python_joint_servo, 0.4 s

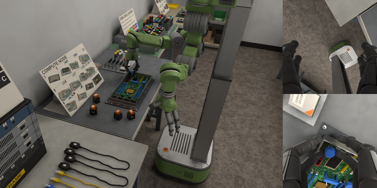R joints -27 1 50 50 135 127 -48, 497 13 56, 0 0 -100, -87 -50 0, 30, tips 18 -23 147, 18 23 146, -18 19 145, -18 -20 145. L joints 85 -17 84 49 67 -156 126, 115 607 179, 0 0 -100, 81 -58 0, 126, tips 18 74 147, 18 -74 147, -18 -74 147, -18 74 147. Torso joints 740. Base. Camera -8 1360 863, 24 -78 -58, -94 -33 4
right.servo_j([-0.463, 0.026, 0.869, 0.879, 2.361, 2.212, -0.840])
right.gripper.move(0.030)
right.move_thumb(0.018, -0.023, 0.147)
right.move_index(0.018, 0.023, 0.146)
right.move_middle(-0.018, 0.019, 0.145)
right.move_ring(-0.018, -0.020, 0.145)
left.servo_j([1.492, -0.298, 1.461, 0.856, 1.170, -2.719, 2.196])
left.gripper.move(0.126)
left.move_thumb(0.018, 0.074, 0.147)
left.move_index(0.018, -0.074, 0.147)
left.move_middle(-0.018, -0.074, 0.147)
left.move_ring(-0.018, 0.074, 0.147)
torso.move(0.740)
base.move(0.000, 0.000, 0.000)

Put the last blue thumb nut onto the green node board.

right.servo_j([-0.527, 0.038, 0.880, 0.857, 2.280, 2.237, -0.806])
right.gripper.move(0.031)
right.move_thumb(0.018, -0.024, 0.147)
right.move_index(0.018, 0.024, 0.146)
right.move_middle(-0.018, 0.020, 0.145)
right.move_ring(-0.018, -0.020, 0.146)
left.servo_j([1.492, -0.297, 1.460, 0.856, 1.170, -2.719, 2.196])
